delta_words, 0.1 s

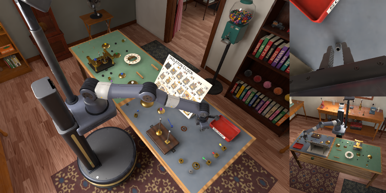R 387 1062 611, 21 98 2, 11 0 -99, 23. Base. Camera 1099, 0 77 64, 100 1 0

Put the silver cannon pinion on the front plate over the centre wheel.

R tipaway 0 close 15
